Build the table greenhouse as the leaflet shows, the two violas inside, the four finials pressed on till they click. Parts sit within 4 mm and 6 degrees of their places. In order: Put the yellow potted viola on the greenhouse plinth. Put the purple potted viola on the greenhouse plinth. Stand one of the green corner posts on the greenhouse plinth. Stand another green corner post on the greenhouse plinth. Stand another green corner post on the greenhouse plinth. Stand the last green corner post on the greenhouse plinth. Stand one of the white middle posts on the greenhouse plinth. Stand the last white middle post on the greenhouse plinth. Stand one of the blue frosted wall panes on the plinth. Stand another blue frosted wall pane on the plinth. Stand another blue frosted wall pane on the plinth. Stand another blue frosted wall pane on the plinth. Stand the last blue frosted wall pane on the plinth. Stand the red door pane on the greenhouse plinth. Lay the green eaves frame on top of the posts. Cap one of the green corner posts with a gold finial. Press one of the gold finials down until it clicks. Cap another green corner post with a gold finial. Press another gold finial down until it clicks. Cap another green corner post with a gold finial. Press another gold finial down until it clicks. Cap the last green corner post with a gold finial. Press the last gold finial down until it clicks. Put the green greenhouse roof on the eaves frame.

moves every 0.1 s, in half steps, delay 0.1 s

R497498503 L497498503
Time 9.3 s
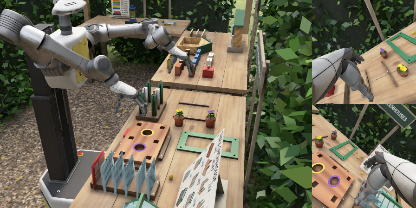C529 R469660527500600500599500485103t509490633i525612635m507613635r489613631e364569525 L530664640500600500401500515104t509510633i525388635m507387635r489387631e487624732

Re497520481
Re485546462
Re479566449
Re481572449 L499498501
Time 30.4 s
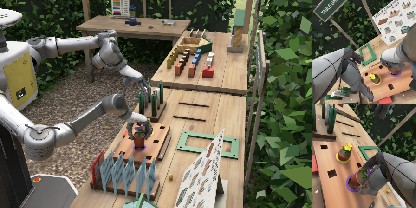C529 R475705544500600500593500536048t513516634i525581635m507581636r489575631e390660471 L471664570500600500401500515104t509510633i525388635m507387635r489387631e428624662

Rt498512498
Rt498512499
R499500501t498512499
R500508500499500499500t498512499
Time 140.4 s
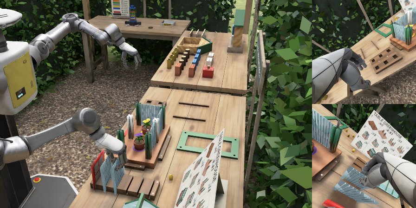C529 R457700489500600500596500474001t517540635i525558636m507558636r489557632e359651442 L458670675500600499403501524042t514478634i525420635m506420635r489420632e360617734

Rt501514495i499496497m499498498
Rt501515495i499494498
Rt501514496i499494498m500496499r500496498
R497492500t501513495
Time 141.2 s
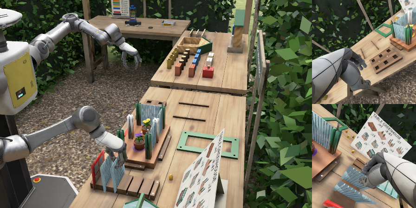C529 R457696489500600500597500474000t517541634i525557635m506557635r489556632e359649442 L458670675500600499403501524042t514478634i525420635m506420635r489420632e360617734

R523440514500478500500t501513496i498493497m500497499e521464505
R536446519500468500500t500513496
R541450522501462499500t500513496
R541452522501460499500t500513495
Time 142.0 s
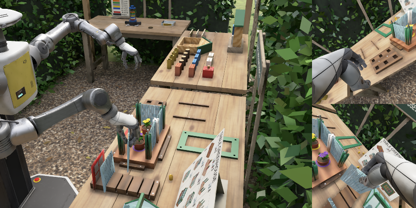C529 R470674497499600502598500519000t517542634i525558635m507557635r489555632e370636447 L458670675500600499403501524042t514478634i525420635m506420635r489420632e360617734

R524456527504460496500t500513496
R518458526506460497500t500513495
R514460528506460497500t500513495
R510460529506460497500t500513495
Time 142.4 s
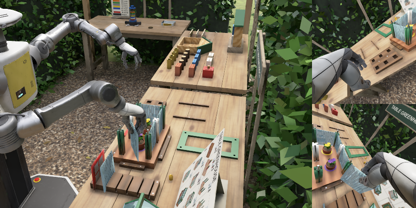C529 R475667502500600504590498543000t517542634i525558635m507557635r489555632e375634450 L458670675500600499403501524042t514478634i525420635m506420635r489420632e360617734

R506462530507460496500t500512496
R501462531507460496500t500512496
R496464531507462496500t499512496
R491466532509462495500t499513495
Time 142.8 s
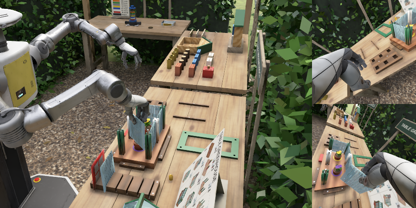C529 R477658509500600509572493569000t517542634i525558635m507557635r489555632e381631455 L458670675500600499403501524042t514478634i525420635m506420635r489420632e360617734

R488468532509462495500t499513495
R487472533509460495500t499513495
R484474536509460495500t499512496
R481482533507462493500t499512496
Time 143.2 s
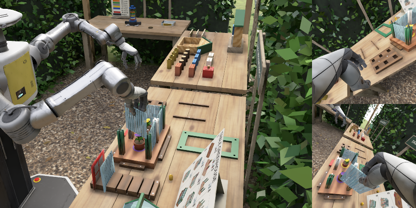C529 R475653515501599515553487584000t517542634i525558635m507557635r489555632e385632458 L458670675500600499403501524042t514478634i525420635m506420635r489420632e360617734

R481490530507466493500t499512496e516504518
R485502522509474495500t499513495
R489514515506484497500t499513495
R493516507504492499500t499513495
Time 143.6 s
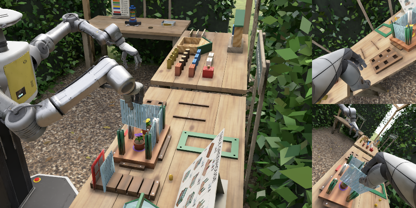C529 R472651522501598520531480593000t517542634i525558635m507557635r489555632e388633462 L458670675500600499403501524042t514478634i525420635m506420635r489420632e360617734

R496508501t499512496
R496502498500498500500t499512496
Rt499512496
Rt499513496
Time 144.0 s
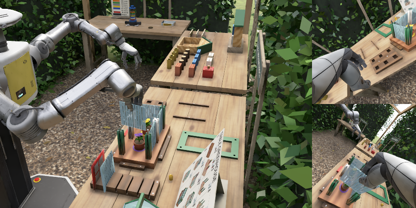C529 R471653523501598522527479594000t517542634i525558635m507557635r489555632e388635462 L458670675500600499403501524042t514478634i525420635m506420635r489420632e360617734

Rt499513496
R497504497501498499500t499513495
R496510498504492496500t498512495
R496514498507488496500t498512495
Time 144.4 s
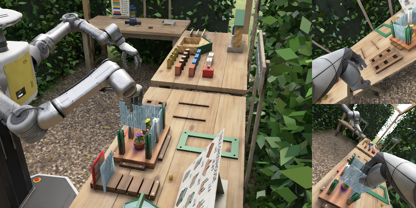C529 R471654523501598522526479594000t517542634i525558635m507557635r489555632e388635462 L458670675500600499403501524042t514478634i525420635m506420635r489420632e360617734

R496514498507488496500t498512496
R496514498506490497500t498512496
R496516498t498512496i499493497
R496516498501498499500t498513496
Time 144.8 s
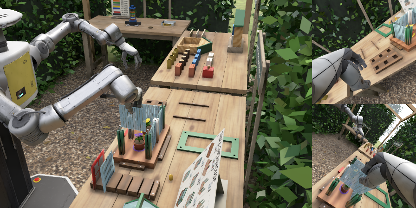C529 R471657523501596526518474595000t517541634i525558635m507557635r489555632e389638463 L458670675500600499403501524042t514478634i525420635m506420635r489420632e360617734

R496516498t498513496
R497512500t498513496
R499508499t498512496
R500504497500500497500t498512495
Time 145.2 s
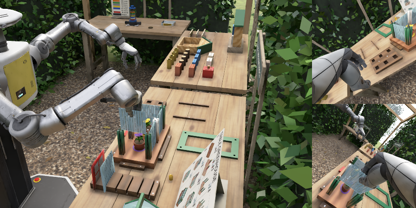C529 R471660523501596527517473595000t517542634i525558635m507557635r489555632e388640463 L458670675500600499403501524042t514478634i525420635m506420635r489420632e360617734

R497502497497500494500t498512495r500497499
R492502500498500491500t498512495
R489500499496500493500t498512496
R489498494497500497500t498512496
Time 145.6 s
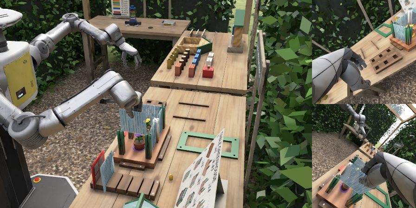C529 R471661523505597526516474595000t517542633i525558635m507557635r489555632e387641462 L458670675500600499403501524042t514478634i525420635m506420635r489420632e360617734

R494498500491500502500t498512496
R501502516483500505500t498513496
R504504531476500506500t498513496
R505510536474500507500t498513496
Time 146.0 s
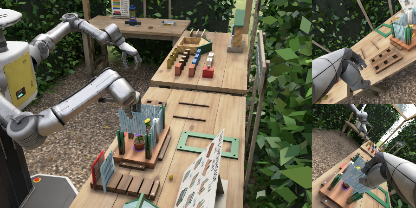C529 R470662524505598520516480597000t517541634i525558635m507557635r489555632e388640462 L458670675500600499403501524042t514478634i525420635m506420635r489420632e360617734

R503510527480500505500t497513496
R501506513t497513496
R497500500497500500500t497512496
Rt497512495
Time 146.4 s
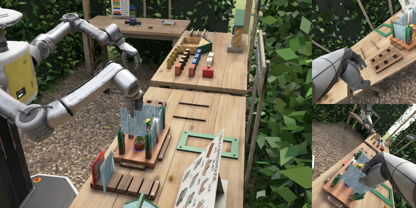C529 R471664529501600506516494598000t517542634i525558635m507557635r489555632e392637467 L458670676500600499403501524042t514478634i525420635m506420635r489420632e360617734

Rt497512495
R497504500t497512495
R497516500t497512496
R497538500499498501500t497512496e500512503
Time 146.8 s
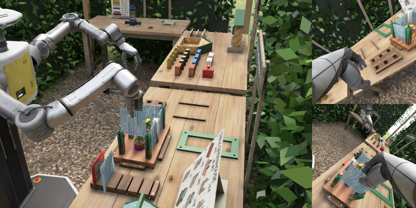C529 R471665529501600506516494598000t517541634i525558635m507557635r489555632e392637467 L458670675500600499403501524042t514478634i525420635m506420635r489420632e360617734

R497562500t497512496
R497582500t497513496
R497594500t497513496m500498499
R497586500499500499500t497513496
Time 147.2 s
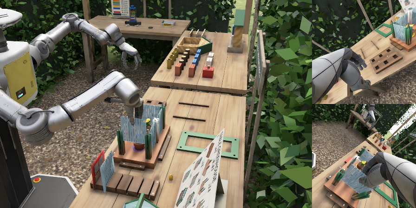C529 R471679529500600505516495599000t517541634i525558635m507557635r489555632e391645467 L458670675500600499403501524042t514478634i525420635m506420635r489420632e360617734

R497568497t497512496
R496544498t497512495
R496528498t497512495
R497514500t497512495
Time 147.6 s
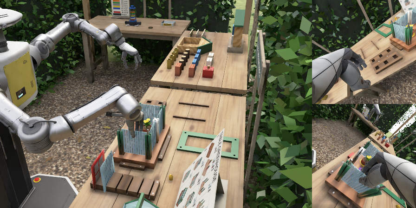C529 R471692529501600504516496599000t517542634i525558635m507557635r489555632e390650467 L458670675500600499403501524042t514478634i525420635m506420635r489420632e360617734

Rt497512496
Rt497512496
Rt497512496
Rt497512496
Rt498506498i499497499m500499499r500499499
R499500499500498500500t500499500i500499500m500499500r500499500
Ri500501500m500501500r500501500
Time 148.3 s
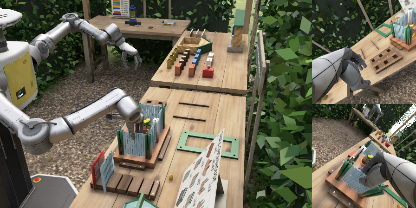C529 R471693529501600504516496599000t517541634i525558635m507557635r489555631e390651468 L458670675500600499403501524042t514478634i525420635m506420635r489420632e360617734

Rm500501500
R497496497t500500499i500501500m500502500r500502500
R497494497t500499500i500502500m500502500r500502500
R496484498t499495500i500506500m500505500r500505500
